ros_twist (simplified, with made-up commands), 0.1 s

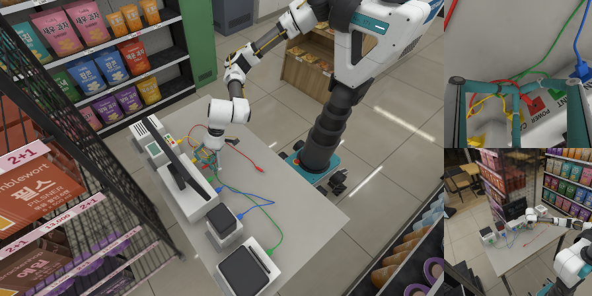R 643 -118 16, 27 1 -96, 89 38 25, 0, tips 0 -5 167, 6 6 167, -6 -1 167. Base. Camera 830 341 801, -30 -52 -80, -82 56 -6

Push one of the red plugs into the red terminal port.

twist: {linear: {x: 0.000, y: 0.000, z: 0.000}, angular: {x: 0.00, y: 0.00, z: 0.00}}
gripper: {position: 0.000}
thumb: {thumb_x: 0.000, thumb_y: 0.000, thumb_z: 0.000}
index: {index_x: 0.000, index_y: 0.000, index_z: 0.000}
middle: {middle_x: 0.000, middle_y: 0.000, middle_z: 0.000}
cmd_vel: {linear: {x: 0.000, y: 0.000}, angular: {z: 0.00}}
